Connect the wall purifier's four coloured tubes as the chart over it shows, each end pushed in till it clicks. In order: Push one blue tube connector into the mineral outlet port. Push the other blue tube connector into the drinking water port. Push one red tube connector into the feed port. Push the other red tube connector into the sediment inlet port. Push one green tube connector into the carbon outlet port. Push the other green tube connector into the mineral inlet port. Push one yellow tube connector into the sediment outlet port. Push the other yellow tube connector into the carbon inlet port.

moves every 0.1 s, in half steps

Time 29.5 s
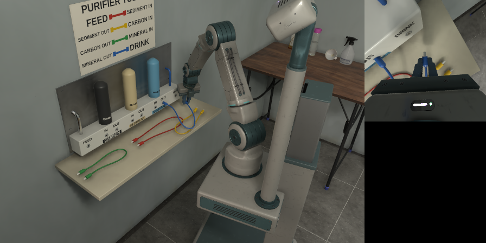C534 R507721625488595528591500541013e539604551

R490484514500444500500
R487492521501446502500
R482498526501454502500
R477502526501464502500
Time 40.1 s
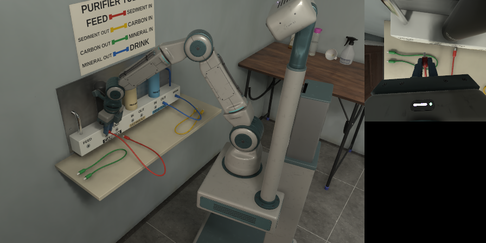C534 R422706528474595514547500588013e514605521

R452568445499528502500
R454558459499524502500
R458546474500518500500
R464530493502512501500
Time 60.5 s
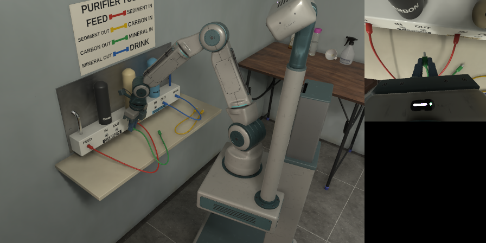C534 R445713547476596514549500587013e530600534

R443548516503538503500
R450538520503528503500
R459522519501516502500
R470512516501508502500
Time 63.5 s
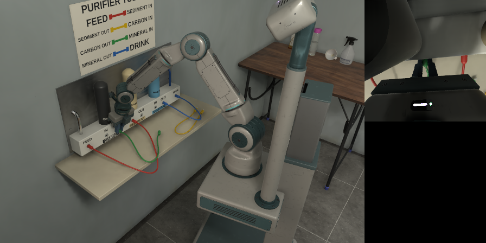C534 R430720554477595519563500577013e514611538

R502500499
hold
hold
R502500499500500500513
hold
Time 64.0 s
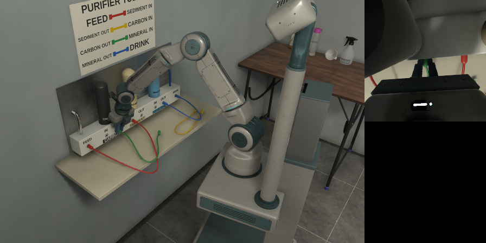C534 R430720554476595519563500577026e514610538

hold
hold
R502492499
R507476496
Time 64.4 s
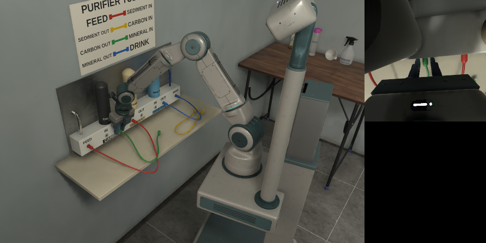C534 R430720554476595519563500577026e514610537

R521464498500508500500
R540464506500520500500
R560474516500532500500
R577482528499546498500
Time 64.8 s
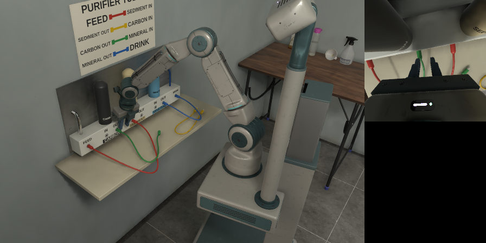C534 R438713555479595522573501569026e521604534

R589490536499556498497e541472481
R599494539498560499500
R601500539498560499500
R596502536498558499500
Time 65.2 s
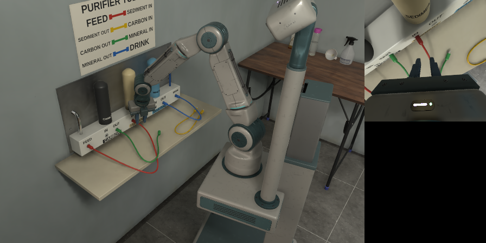C534 R457712563489596527594501534023e529599529

R584510532499554498500
R573520527499546498500
R554532521501534498500
R536546513500522500500
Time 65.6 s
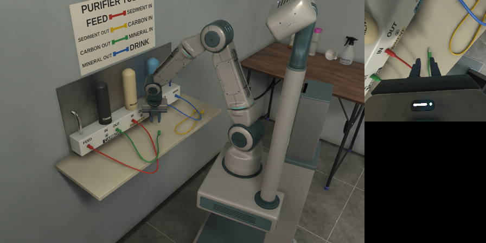C534 R472715568499596528600500502023e532598528

R519548506500512500500
R508540502
R502524501
R500510500
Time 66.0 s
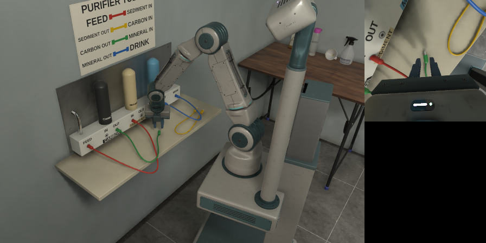C534 R475723569500596528600500497023e527600530

hold
R500500500
hold
R500506500500498500500
R500520500502496499500
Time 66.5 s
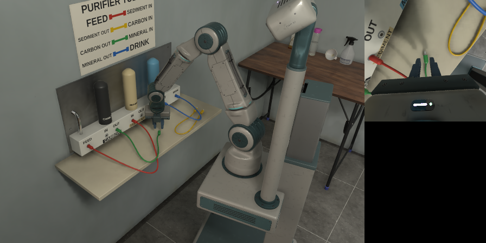C534 R475724569500596528600500497023e527600530

R502532501504494499500
R500536500504492499500
R502534501
R500528500
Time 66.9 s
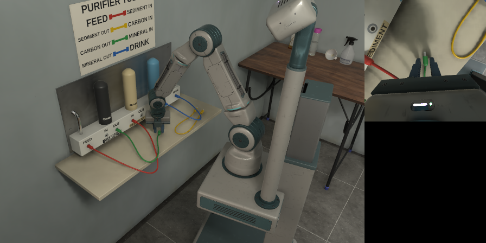C534 R475731569500595530600500502023e522603531

R500520500
R500510500
hold
hold
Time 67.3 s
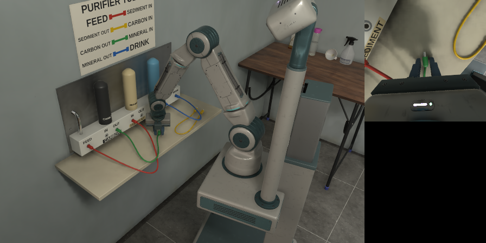C534 R475733569499595531600500502023e520604531

R500504500500500500477
hold
hold
hold
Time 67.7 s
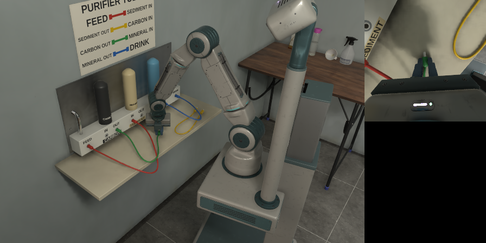C534 R475733569499595531600500502013e520604531

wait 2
R502484501500498500500
R504464499500496500500
R514440496500492500500
R523434494498486499500
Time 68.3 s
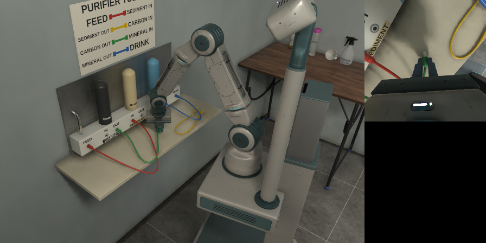C534 R476727569498595531600500505013e526601529

R525442508498474499500
R521460527498464499500
R511478552498454499500
R503490566500448500500e533502543
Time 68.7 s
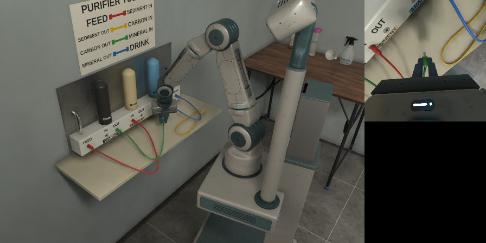C534 R480718574492595528596500528013e537596529

R498500575500446500500
R495504578502446501500
R493506577502446501500
R493506571501450502500
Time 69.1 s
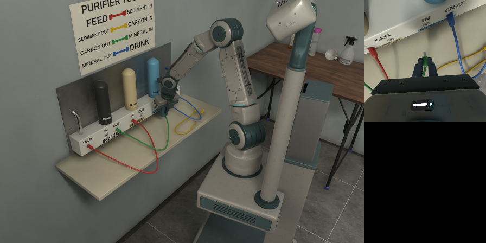C534 R479718589482595524579500562013e542599542

R489508564499460502500
R484508554500472500500
R480508538500484500500
R480506525502492501500
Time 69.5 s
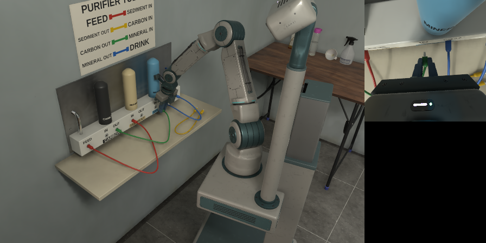C534 R476720600476595519564501577013e546605554

R488504511
hold
R500500500
hold
hold
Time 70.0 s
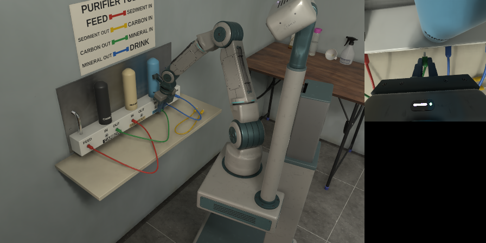C534 R474720602476595519563500578013e545606556

hold
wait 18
R497500503499498498500
R494500506499496498500
R491500508
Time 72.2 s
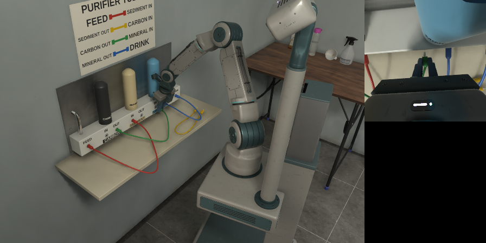C534 R474720603477595518562500579013e544606557

R492498506
R492498506
R492500506
R491500508
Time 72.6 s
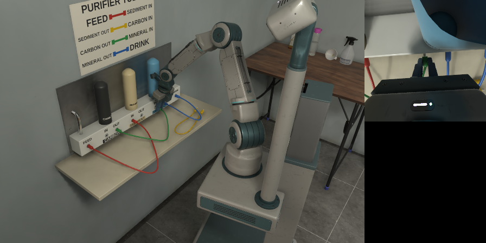C534 R472720604477595518562500579013e544607557

R489502507
hold
hold
hold
R492502506503500505500
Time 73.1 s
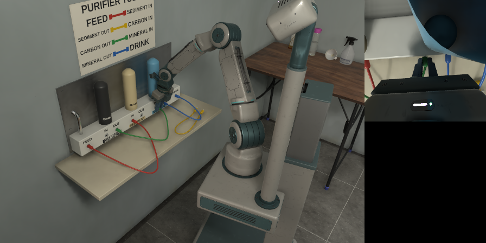C534 R472720604477595518562500579013e543608558

R486502510504500507500
R483502514506498508500
R483502516
R486500512500500500500
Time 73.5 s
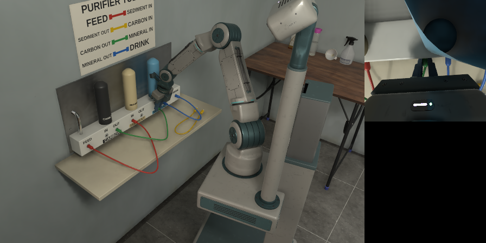C534 R471720605474595520561500579013e543608558

R489500509495500494500
R492500506497500495500
R497500503
R500500500
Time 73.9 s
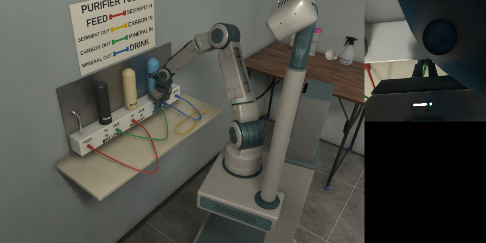C534 R471720605477596518562500579013e543609559

R502500499
hold
hold
R501500498500500500513
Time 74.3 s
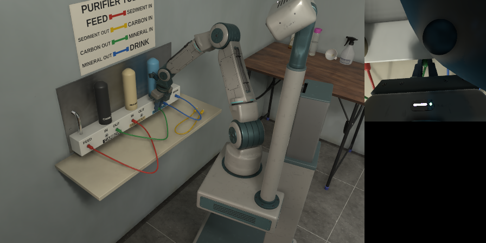C534 R471720605477595518562500579013e543608559

hold
R501500498
hold
R502496501
R507482498500502500500
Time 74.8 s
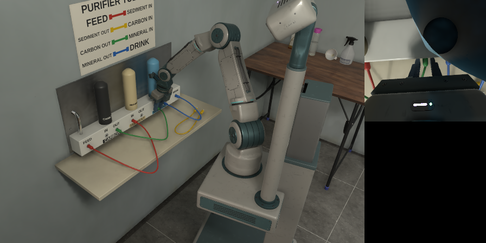C534 R471720605477596518562500579026e543608558

R516468495500506500500
R534464500500516500500e527476475
R552470508499530502500
R574482518499546502500
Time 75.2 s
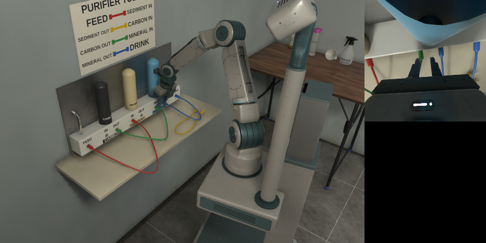C534 R477713605479595521570500571026e547604553

R587488524500558500500
R594492527500566500500
R600494529500568500500
R603498527500568500500
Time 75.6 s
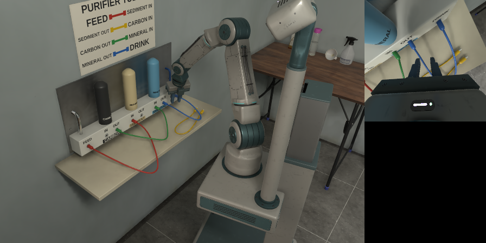C534 R496712611489595528594501534026e549599545

R601500527501568498500
R599504526501566498500
R595504525502564499500
R585510522502558499500
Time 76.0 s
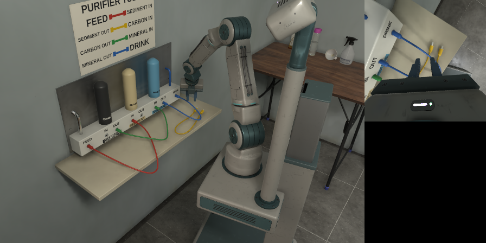C534 R516712616503595531599501488026e549598542

R572520518500548500500e502508515
R552538514500534500500e496514528
R535550509500522500500e486518531
R514548502501512498500e481518528
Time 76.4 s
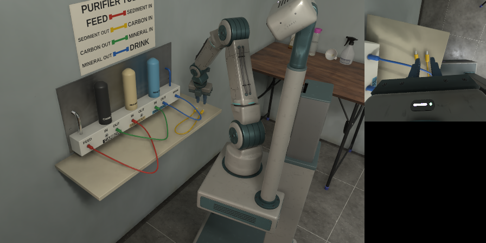C534 R528719619511595529593501462026e548600547

R504534501e485514521
R500518500e493506510
Re497502503
hold
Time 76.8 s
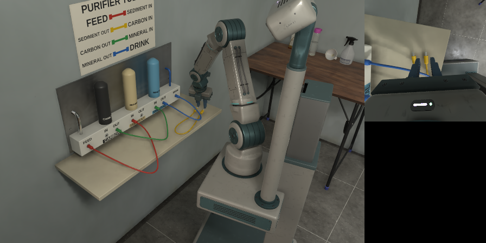C534 R528724619512595529592500460026e546602550

hold
R502514501500502500500
R502528499500504500500
R502536499
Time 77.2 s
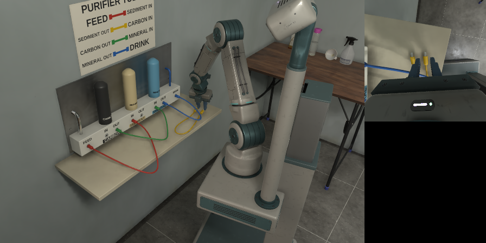C534 R529727619513595529591500459026e545603551

R501536498500504500500
R501530498
R500524500
R500514500
